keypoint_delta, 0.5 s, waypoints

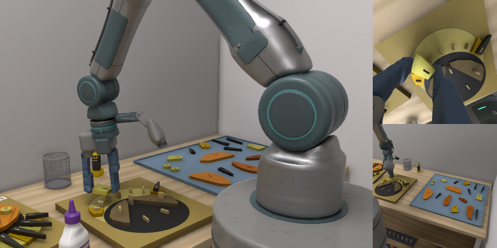R -184 403 991, 9 100 -1, 100 -9 -2, 48. Base. Camera 472, 0 24 97, 100 0 0

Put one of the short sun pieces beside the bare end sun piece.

R491513486508498492490501514 B500500500
